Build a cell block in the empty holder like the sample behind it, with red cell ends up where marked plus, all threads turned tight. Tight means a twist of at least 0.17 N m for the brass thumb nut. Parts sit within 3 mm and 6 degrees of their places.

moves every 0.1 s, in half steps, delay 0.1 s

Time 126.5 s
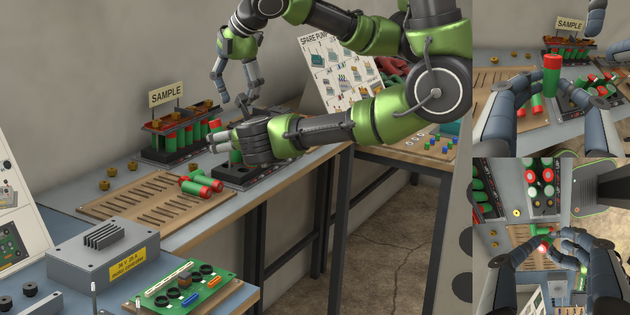C521 R502598596500600500585500447031t500476645i512523647m488523647e596566611 L497617588444531577579491561021t500518645i512481646m488481646e580561496

R503508499 L542488534534502543500
R503516499 L532492525523500531500
R503524499 L516494515512500519500
R503526499
R503524499
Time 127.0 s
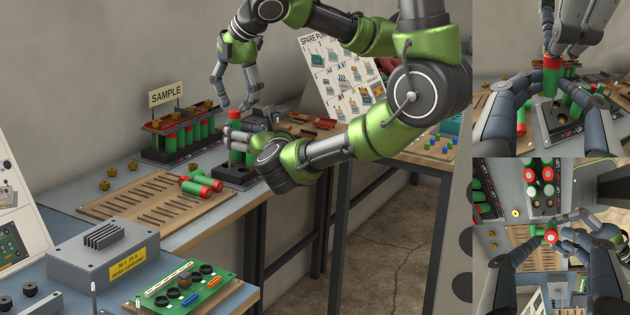C521 R502601596500600500585500447031t500476645i512523647m488523647e597566611 L503615594440501580580500560021t500518645i512481646m488481646e574562492

R502518501
R502512501 L503498499
hold
hold
hold
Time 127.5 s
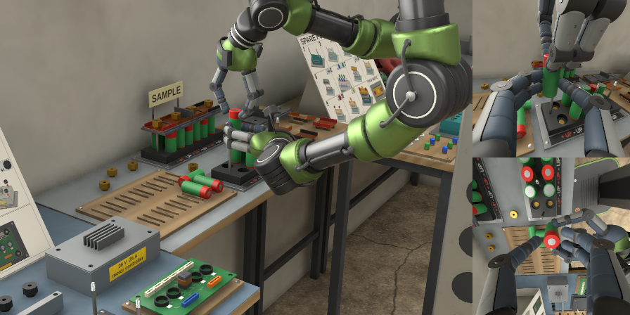C521 R502604596500600500585500447031t500476645i512523647m488523647e597566612 L504615594440501580580501560021t500518645i512481646m488481646e573562493

Rt500504500i500495500m500495500
Rm500494500
Rt500504500i500495500
Rt500504500i500494500m500494500
Rt500504500i500495500m500494500
Rt500499500i500494500m500499499
